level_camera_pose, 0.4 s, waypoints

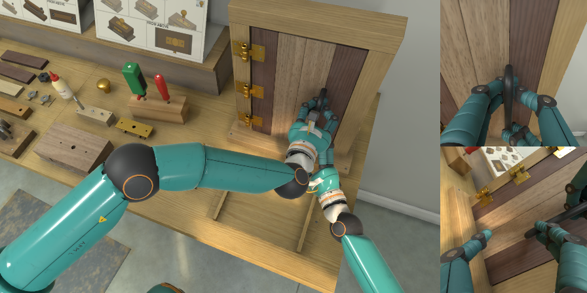R 153 745 440, -27 -2 96, 45 -89 11, 73, tips 0 -46 146, 12 42 146, -12 46 147. L 183 623 471, 44 16 88, 90 1 -45, 0, tips 0 -3 141, 12 -1 145, -12 -3 146. Base. Camera 1714, -8 86 51, 100 10 0
R538686360473498596545411511073t500500500i500500500m500500500 L546656368544516588590501455000t500500500i500500500m500500500 B500500500

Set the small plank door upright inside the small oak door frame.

R539688361472500596545412513072i500534495m500463491 L546657368545516588589502454001t500480485i500521488m500523486
